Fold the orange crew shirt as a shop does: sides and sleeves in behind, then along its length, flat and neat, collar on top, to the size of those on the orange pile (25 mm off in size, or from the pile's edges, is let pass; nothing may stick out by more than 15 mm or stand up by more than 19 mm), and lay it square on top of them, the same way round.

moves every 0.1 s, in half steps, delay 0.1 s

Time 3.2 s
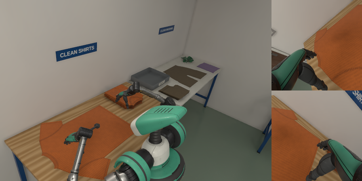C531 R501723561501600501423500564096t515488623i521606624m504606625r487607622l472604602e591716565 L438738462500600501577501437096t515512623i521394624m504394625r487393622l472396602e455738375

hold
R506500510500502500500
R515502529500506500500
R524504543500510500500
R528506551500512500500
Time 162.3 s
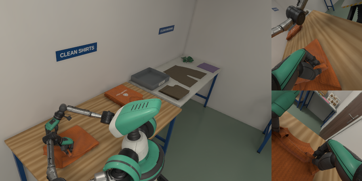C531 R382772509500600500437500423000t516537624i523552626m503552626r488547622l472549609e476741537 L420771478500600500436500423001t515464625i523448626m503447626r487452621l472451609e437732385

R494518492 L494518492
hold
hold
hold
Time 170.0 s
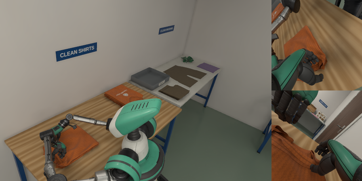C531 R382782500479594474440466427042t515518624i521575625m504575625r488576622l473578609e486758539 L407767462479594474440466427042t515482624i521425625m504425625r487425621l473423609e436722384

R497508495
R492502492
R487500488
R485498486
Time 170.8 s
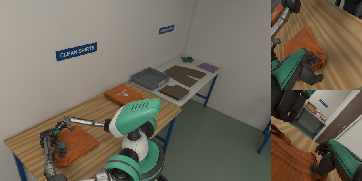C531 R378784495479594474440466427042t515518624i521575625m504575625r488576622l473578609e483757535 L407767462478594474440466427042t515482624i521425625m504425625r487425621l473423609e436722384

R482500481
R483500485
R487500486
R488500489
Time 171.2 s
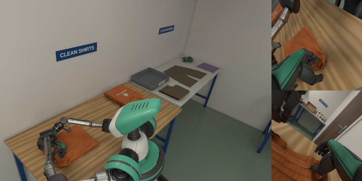C531 R374784492479594474440466427042t515518624i521575625m504575625r488576622l473578609e479754531 L407767462478594474440466427042t515482624i521425625m504425625r487425621l473423609e436722384

hold
hold
hold
hold
hold
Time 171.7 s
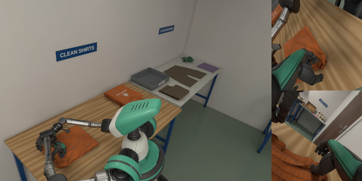C531 R373784491479594474440466427042t515518624i521575625m504575625r488576622l473578609e478753529 L407767462478594474440466427042t515482624i521425625m504425625r487425621l473423609e436722384

R495500495
R490500489
R488500484
R488502484
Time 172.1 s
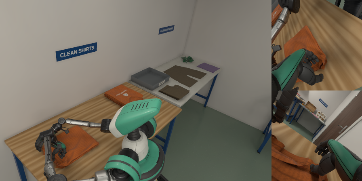C531 R372784489479594474440466427042t515518624i521575625m504575625r488576622l473578609e477752528 L407767462478594474440466427042t515482624i521425625m504425625r487425621l473423609e436722384

R486502484
R486502484
R485500486
R489500487
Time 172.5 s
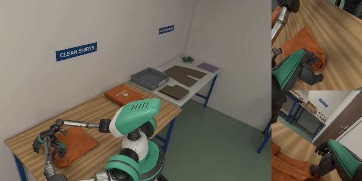C531 R369785486479594474440466427042t515518624i521575625m504575625r488576622l473578609e474749524 L407767462478594474440466427042t515482624i521425625m504425625r487425621l473423609e436722384

hold
hold
hold
hold
R500492500 L502500507
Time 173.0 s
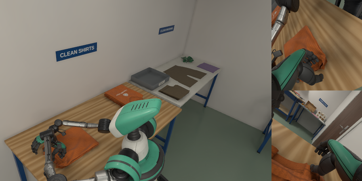C531 R368785485479594474440466427042t515518624i521575625m504575625r488576622l473578609e473747522 L407767462478594474440466427042t515482624i521425625m504425625r487425621l473423609e436722384

R498482499 L503502511
R498476501 L506504516
R499478502 L506504516
R501480502 L506506516
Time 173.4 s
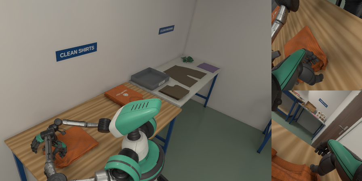C531 R367782485478594474440466427042t515518624i521575625m504575625r488576622l473578609e473746522 L407768464479594474440466427042t515482624i521425625m504425625r487425621l473423609e436722385

R503480503 L506508518
R508480510 L506510518
R512482518 L506510518
R518484527e514512535 L508512519
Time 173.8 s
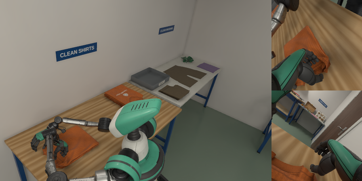C531 R368778486478594474440466427042t515518624i521575625m504575625r488576622l473578609e473746524 L409769467479594474440466427042t515482624i521425625m504425625r487425621l473423609e435723388

R521486530 L508514519
R523492533 L504516517
R521496530 L502516515
R523504531 L503520513
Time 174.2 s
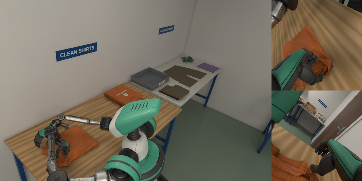C531 R372776492478594474440466427042t515518624i521575625m504575625r488576622l473578609e476749530 L410772471479594474440466427042t515482624i521425625m504425625r487425621l473423609e435725391

R523508531 L503522511
R522514526 L501524511
R517516523 L502524507
R512516516 L501522502
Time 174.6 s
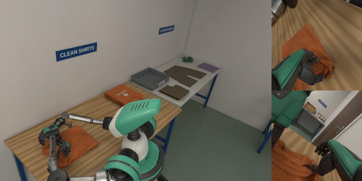C531 R376777498478594474440466427042t515518624i521575625m504575625r488576622l473578609e480753535 L410777474479594474441466427042t515482624i521425625m504425625r487425621l473423609e435727393

R506514508 L500518500
R503516503 L500516500
R501520502 L500516500e499500502
R501520502 L500516500
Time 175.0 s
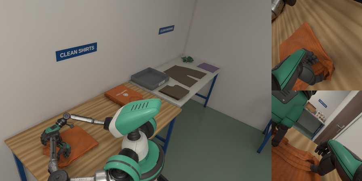C531 R378781500479594474440466427042t515518624i521575625m504575625r488576622l473578609e482755537 L410781474479594474440466427042t515482624i521425625m504425625r487425621l473423609e435729393

R502518501 L500512500
R502512501
hold
hold
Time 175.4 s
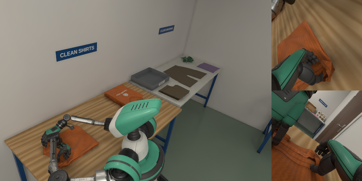C531 R378784500479594474440466427042t515518624i521575625m504575625r488576622l473578609e483756536 L410784474479594474440466427042t515482624i521425625m504425625r487425621l473423609e435729393

hold
R497500497 L499502496
R493502494 L498504493i500499501
R490502491 L495504488
R488500489 L493502486
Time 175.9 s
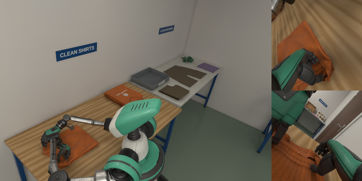C531 R377785500479594474440466427042t515518624i521575625m504575625r488576622l473578609e482755535 L410784474479594474440466427042t515482624i521425625m504425625r487425621l473423609e435729393

R487500488 L492502483
R487502488 L492502481i501501500
R486502490 L492502481
R486498490 L492502483m500501500
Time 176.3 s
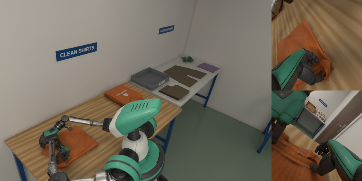C531 R375785498479594474440466427042t515518624i521575625m504575625r488576622l473578609e480754533 L408784471479594474440467427042t515482624i521424626m504425625r487424621l473423609e435729391

R486498490 L493502486i500501499
R489500493 L495500486
R493500494 L496500491i500501499
Li500501500
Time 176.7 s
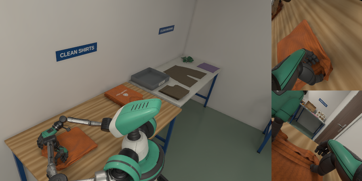C531 R372785496479594474440466427042t515518624i521575625m504575625r488576622l473578609e477751530 L407784468479594474440467427042t515482624i521425625m504425625r487425621l473423609e436729389

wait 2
Lm501499501
hold
R498498499 L501500498
R496496499 L499498496
